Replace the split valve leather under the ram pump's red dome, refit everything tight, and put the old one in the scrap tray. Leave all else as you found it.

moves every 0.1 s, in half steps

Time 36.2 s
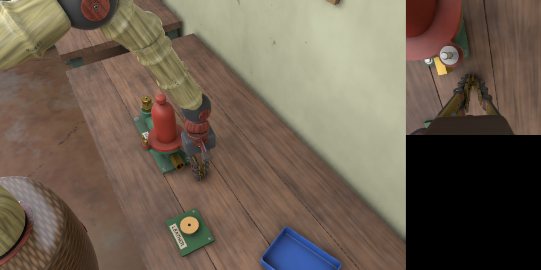C546 R490719421500600500594500533014e446559390

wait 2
R498496500500500500510
R498496500500500500507
hold
R498498498
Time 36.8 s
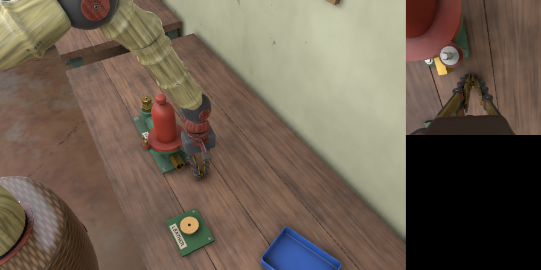C546 R490719421500600500594500533019e446559390

hold
hold
hold
hold
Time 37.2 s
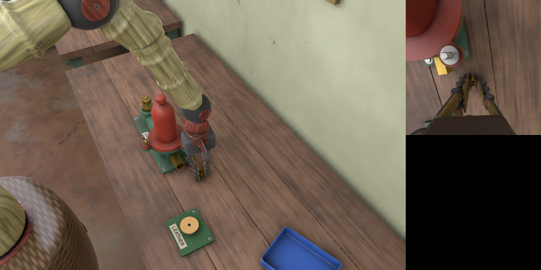C546 R490719421500600500594500533022e446559390

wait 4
R496496499
hold
hold
hold
R500484498
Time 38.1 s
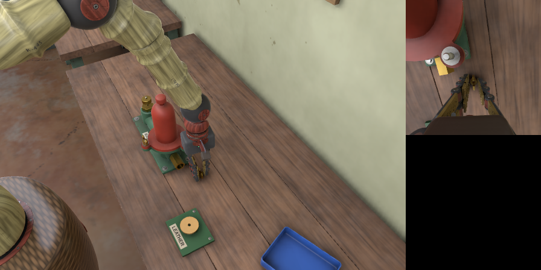C546 R489719421500600500594500533021e446559390

R498468498
R498442498
R498424500
R498406502500506500500
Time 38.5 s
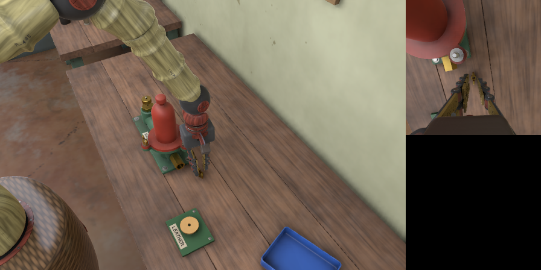C546 R489709421501600500594499533021e442552387

R495400503500516502508
R488402510500540502500
R481414520500566500500
R469438532500582500500
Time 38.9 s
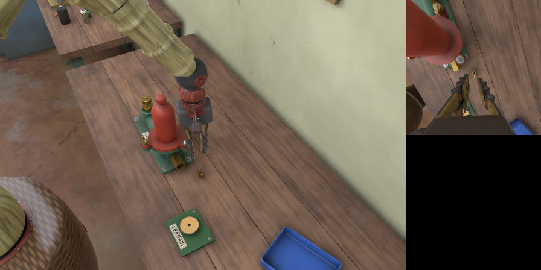C546 R488691423501600500600499508021e433540382

R462460543500584502500
R459480549500576502500
R461492549500564502500
R469502536502544500500
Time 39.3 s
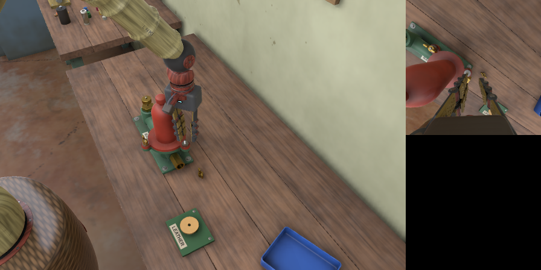C546 R480686432500600499590499456030e427538386

R478506523502526500500
R487504506
hold
hold
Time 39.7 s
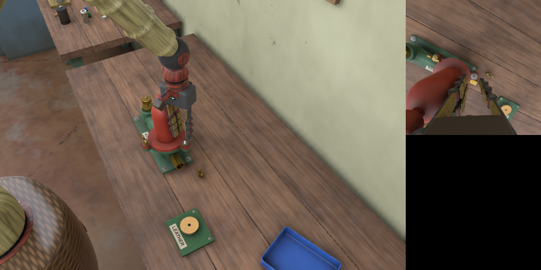C546 R477687436500600500584499446029e426538387

hold
R500498498500502500500
hold
R500496500500500500500
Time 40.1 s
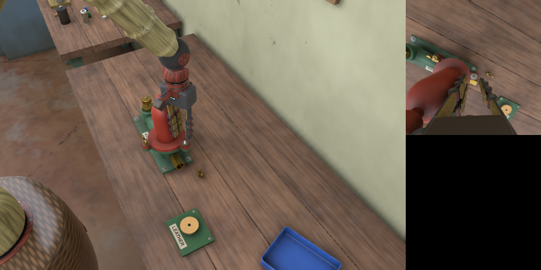C546 R477687436500600500584500445030e426538388

R500502498
R500514498
R501526496
R500532498
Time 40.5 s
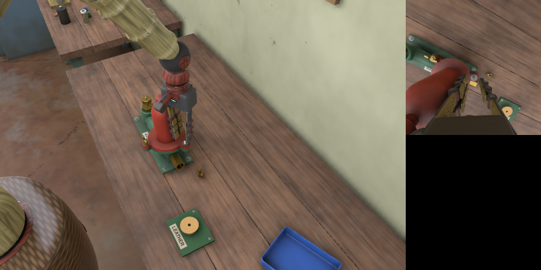C546 R477690436500600499584500446030e428540389

R500528498
R498522498
R500512498
hold
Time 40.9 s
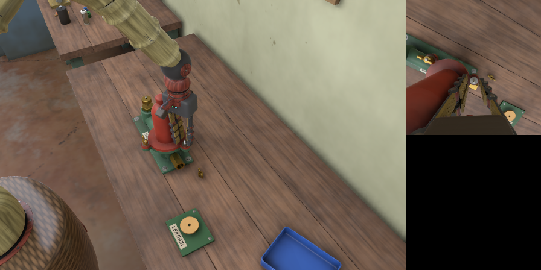C546 R477695436500600499584500446029e430543391

hold
hold
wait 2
R498498498
R498500498
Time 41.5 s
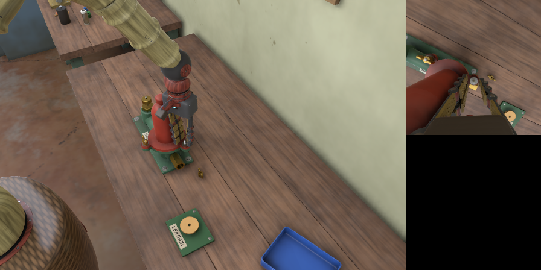C546 R477696436500600500584500446029e430543391

R498504498
R500508498
R501508496
R501508496
